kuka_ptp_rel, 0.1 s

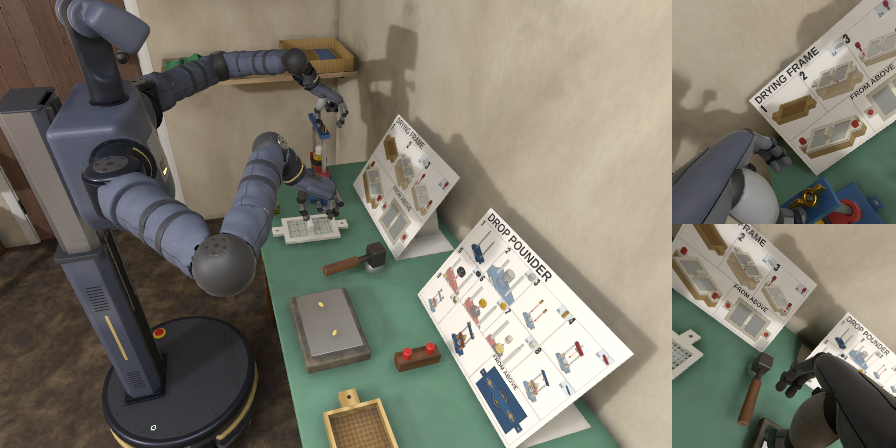R joints 91 60 -82 132 61 -84 72, 472 -200 232, 0 0 -100, 100 0 0, 41, tips 15 19 125, 24 74 125, 6 75 126, -10 41 66, -21 39 59. L joints 91 48 -78 99 65 -78 49, 614 220 267, 0 1 -100, -100 3 0, 48, tips 15 -13 125, 24 -76 125, 6 -75 125, -10 -40 66, -21 -39 60. Torso joints 686. Base. Camera 279 -995 837, 23 76 -61, 96 -27 2

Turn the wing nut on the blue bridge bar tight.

R: GRIP(40.4)
L: PTP_REL {A1 -0.01, A2 -0.87, A3 0.00, A4 -1.24, A5 -0.11, A6 0.17, A7 -0.37}
L: GRIP(32.3)
L: SET_thumb({thumb_x -0.5, thumb_y -1.0, thumb_z -0.5})
